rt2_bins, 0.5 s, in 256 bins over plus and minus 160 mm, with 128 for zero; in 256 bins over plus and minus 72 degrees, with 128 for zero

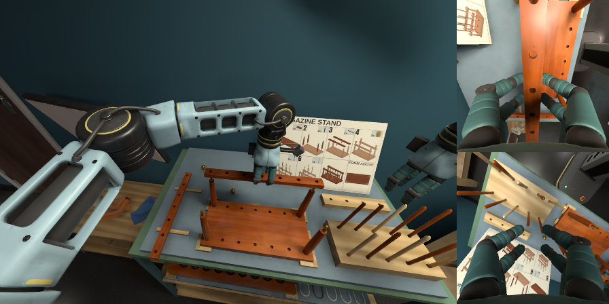R 431 -372 1086, 0 1 -100, -50 87 0, 27, tips 19 -21 131, 19 22 131, -19 21 131, -19 -21 131. L 487 -48 1021, 0 0 -100, -100 0 0, 21, tips 19 18 129, 19 -19 130, -19 -19 130, -19 18 130. Base. Head 7 41. Camera 138 9 1417, 75 10 -66, 13 -99 0

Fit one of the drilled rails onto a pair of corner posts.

0 128 128 128 128 128 128 194 128 128 128 128 128 128 128 128 128 128 128 128 128 128 119 128 128 128 240 128 128 128 128 128 128 128 128 128 128 128 128 128 128 128 128 128
